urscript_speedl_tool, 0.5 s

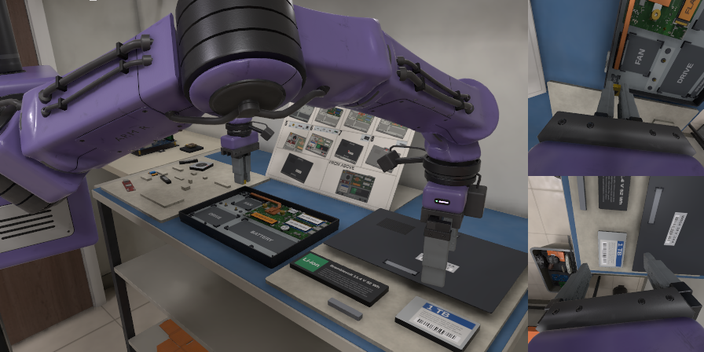R 241 328 516, 0 100 0, 52 0 86, 94. L -76 386 1034, 0 100 0, -68 0 -73, 13. Base. Camera 445, -2 35 94, 100 4 0

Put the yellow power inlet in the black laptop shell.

speedl(in_tool([0.000, 0.000, 0.000, 0.00, 0.00, 0.00]), a=5) # right
rq_move(0) # right
speedl(in_tool([0.001, -0.002, 0.018, 0.00, 0.00, 0.00]), a=5) # left
rq_move(233) # left
set_base([0.000, 0.000, 0.000])
